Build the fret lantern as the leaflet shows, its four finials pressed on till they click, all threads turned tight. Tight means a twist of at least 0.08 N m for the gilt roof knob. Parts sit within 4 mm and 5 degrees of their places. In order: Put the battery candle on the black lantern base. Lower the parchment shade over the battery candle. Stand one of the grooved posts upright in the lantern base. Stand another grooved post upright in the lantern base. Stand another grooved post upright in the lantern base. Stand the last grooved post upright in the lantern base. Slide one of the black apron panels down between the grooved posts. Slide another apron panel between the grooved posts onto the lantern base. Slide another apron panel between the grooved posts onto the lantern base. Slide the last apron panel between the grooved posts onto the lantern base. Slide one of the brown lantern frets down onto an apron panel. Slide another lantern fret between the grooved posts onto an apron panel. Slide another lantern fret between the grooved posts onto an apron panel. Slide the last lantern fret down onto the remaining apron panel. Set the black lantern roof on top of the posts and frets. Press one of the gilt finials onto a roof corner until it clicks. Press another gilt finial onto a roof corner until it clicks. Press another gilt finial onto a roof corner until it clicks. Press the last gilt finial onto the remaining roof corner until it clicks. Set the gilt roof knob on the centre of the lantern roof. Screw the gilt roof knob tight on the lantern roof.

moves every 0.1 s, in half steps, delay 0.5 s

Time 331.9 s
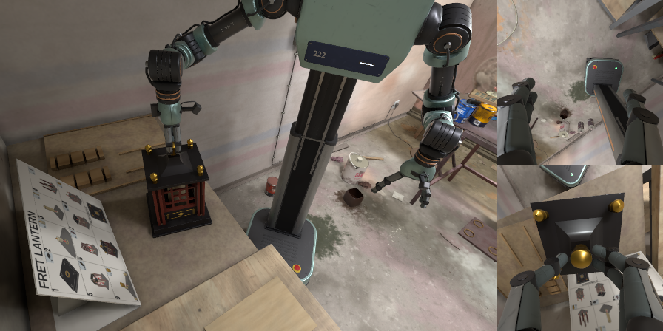C542 R460634407499600499543500410036t500473645i512526646m488525646e460594485 L640656398500600500403500525126t500575645i512426647m488426647e680615464

R503498501501386502500
R503498501499388503500
R503498501500390500500
R503498501500388500500
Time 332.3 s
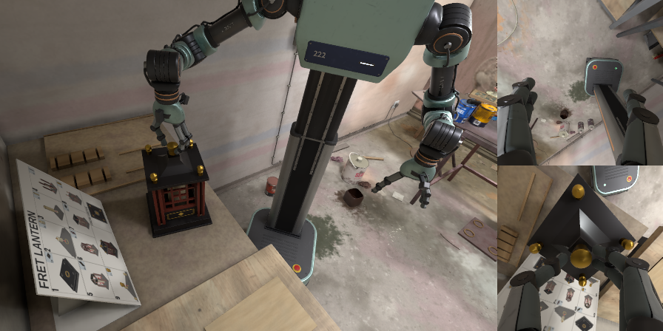C542 R460634406500600500596500471036t500473645i512526646m488525646e460594484 L640656398500600500403500525126t500575645i512426647m488426647e680615464

R503498501500404500500
R504498502500428500500t500502500i500498500m500498500
R502498503500458500500t500505500i500495500m500496500
hold
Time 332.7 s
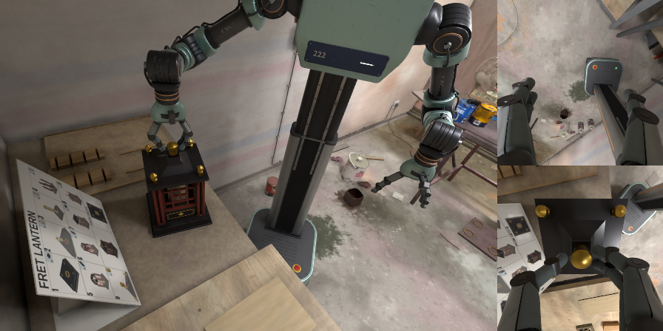C542 R460634406499600500586501551036t500473645i512526646m488525646e461595483 L640656398500600500403500525126t500575645i512426647m488426647e680615464

Rt500505500i500495500m500496500
Rt500505500i500495500m500496500
Rt500505500i500495500m500496500
Rt500502500i500499500m500499500
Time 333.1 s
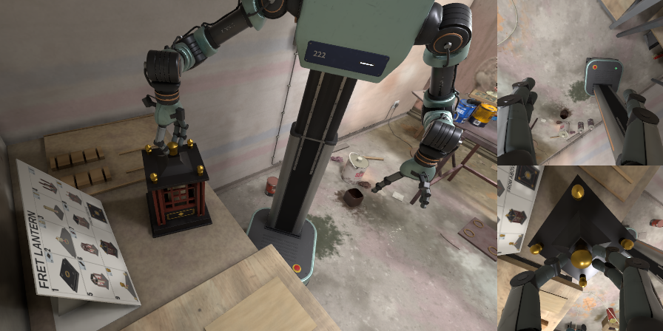C542 R460634406500600500535500594035t500473645i512526646m488525646e461595483 L640656398500600500403500525126t500575645i512426647m488426647e680615464

R503498501t500508497i500494498m500495498
Rt500514494i500490496m500490496
Rt500516493i500488495m500488496
Rt500516493i500487495m500487496
R502496503500518500500t500516494i500487496
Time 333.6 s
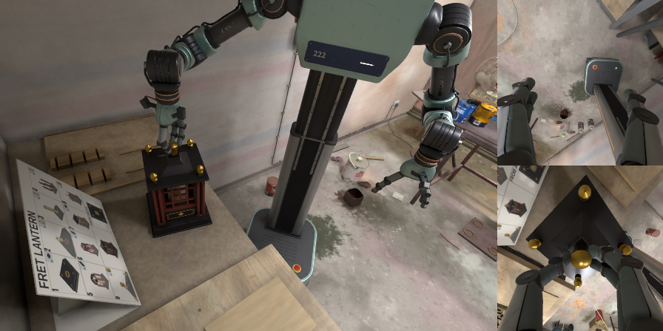C542 R460634406500600500528500596025t500479646i512520647m488521647e461595483 L640656398500600500403500525126t500575645i512426647m488426647e680615464

R502496503500544500500
R501498502498576501500
R501498502498602501500
R500498504500616500500
